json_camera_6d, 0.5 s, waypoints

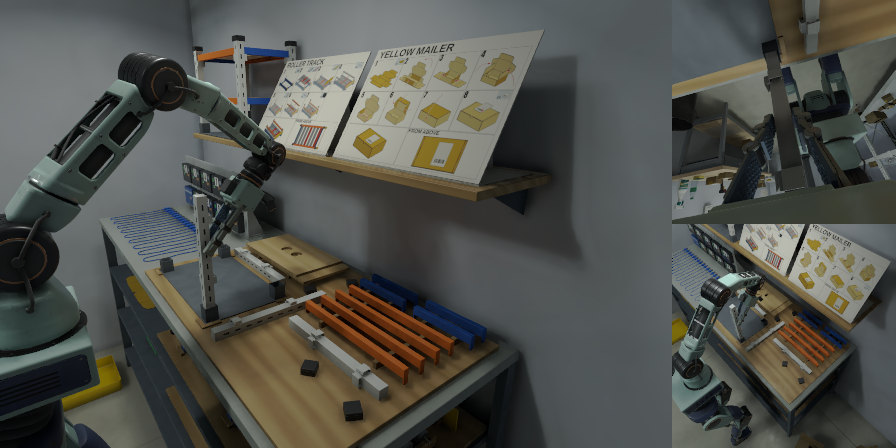R -316 52 978, -51 85 -15, 62 24 -74, 29. Base. Camera 568, 1 -95 -30
{"arm": {"position": [-0.316, 0.052, 0.978], "rotation": [0.595, 0.470, 0.652, 0.622, 0.245, -0.743], "gripper": 0.029}, "base": [0.000, 0.000, 0.000]}

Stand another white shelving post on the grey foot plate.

{"arm": {"position": [-0.269, 0.033, 0.968], "rotation": [0.694, 0.479, 0.537, 0.453, 0.290, -0.843], "gripper": 0.042}, "base": [0.000, 0.000, 0.000]}
